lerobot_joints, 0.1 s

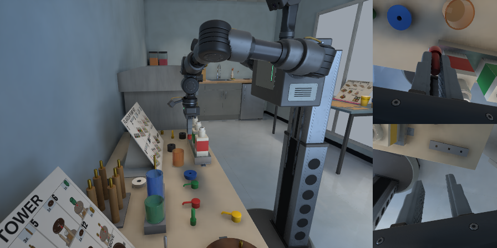R joints 125 45 -121 123 -72 17 134, 449 -314 302, 1 0 -100, 50 -86 0, 30. L joints 101 14 -111 101 -70 6 0, 507 109 188, 1 0 -100, 7 -100 0, 11. Torso joints 804. Base. Camera 552 981 486, -4 -96 -29, -100 4 -1
{"right_j1.pos": 124.9, "right_j2.pos": 44.7, "right_j3.pos": -121.0, "right_j4.pos": 122.6, "right_j5.pos": -72.4, "right_j6.pos": 17.2, "right_j7.pos": 133.9, "right_grip.pos": 28, "left_j1.pos": 100.6, "left_j2.pos": 14.2, "left_j3.pos": -110.7, "left_j4.pos": 100.6, "left_j5.pos": -70.1, "left_j6.pos": 6.5, "left_j7.pos": -0.2, "left_grip.pos": 10, "t1.pos": 804.0, "forward.pos": 0.0, "left.pos": 0.0, "turn_left.pos": 0.0}

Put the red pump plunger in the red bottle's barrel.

{"right_j1.pos": 124.8, "right_j2.pos": 44.7, "right_j3.pos": -121.0, "right_j4.pos": 122.7, "right_j5.pos": -72.3, "right_j6.pos": 17.1, "right_j7.pos": 133.9, "right_grip.pos": 28, "left_j1.pos": 106.5, "left_j2.pos": 10.4, "left_j3.pos": -110.2, "left_j4.pos": 107.0, "left_j5.pos": -68.8, "left_j6.pos": 10.7, "left_j7.pos": 9.7, "left_grip.pos": 7, "t1.pos": 804.6, "forward.pos": 0.0, "left.pos": 0.0, "turn_left.pos": 0.0}
